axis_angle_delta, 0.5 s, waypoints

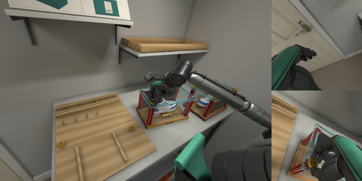R 374 -436 174, 1 1 -100, 88 -48 0, 14, tips 13 32 123, 24 63 125, 6 60 124, -10 43 56, -22 42 51. L 443 285 372, 0 1 -100, -100 0 0, 96, tips 15 12 123, 21 -106 124, 4 -106 125, -13 -107 122, -28 -104 102. Base. Head -42 26. Camera 127 -62 492, 61 -60 -52, -66 -75 9

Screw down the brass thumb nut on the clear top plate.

right position: 0.3 0.3 0.1; rotation: -0.53 0.49 0.69 0.7; gripper: 1.9; thumb: 0.0 -0.3 0.0; index: 0.0 0.3 0.0; middle: 0.0 0.3 0.0; ring: 0.0 0.0 0.0; little: 0.0 0.0 0.0
left position: 0.1 0.1 -0.1; rotation: -0.47 0.88 -0.10 0.1
base: 0.0 0.0 0.0
